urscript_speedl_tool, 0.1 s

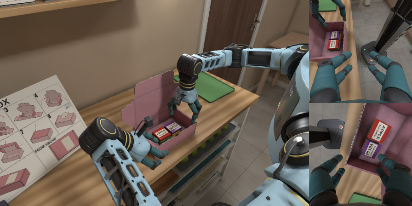R 124 541 627, 0 100 0, -86 0 50, 79, tips 19 -48 131, 19 47 131, -19 48 131, -19 -48 131. L 9 494 398, 60 70 38, 54 0 -84, 40, tips 19 28 131, 19 -28 131, -19 -28 131, -19 28 131. Base. Camera 659, 0 61 79, 100 -1 0

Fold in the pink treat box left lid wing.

speedl(in_tool([0.007, -0.001, -0.001, 0.00, -0.03, 0.00]), a=5) # right
rq_move(73) # right
set_thumb([0.000, 0.000, 0.000]) # right
set_index([0.000, 0.000, 0.000]) # right
set_middle([0.000, 0.000, 0.000]) # right
set_ring([0.000, 0.000, 0.000]) # right
speedl(in_tool([-0.005, 0.005, -0.004, 0.00, 0.00, 0.00]), a=5) # left
rq_move(164) # left
set_thumb([0.000, 0.000, 0.000]) # left
set_index([0.000, 0.000, 0.000]) # left
set_middle([0.000, 0.000, 0.000]) # left
set_ring([0.000, 0.000, 0.000]) # left
set_base([0.056, 0.252, -0.53])
